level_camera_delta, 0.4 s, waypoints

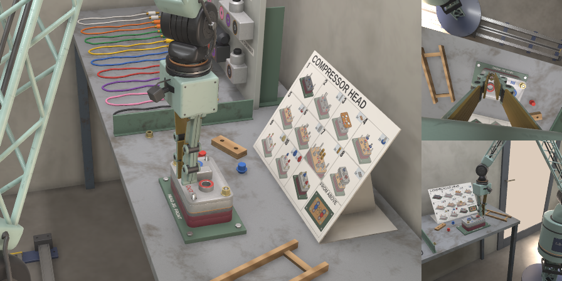R -31 793 1231, -1 100 0, -41 -1 91, 16. Base. Camera 930, 1 50 86, 100 -3 0

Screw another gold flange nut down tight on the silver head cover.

R517511481500466500497
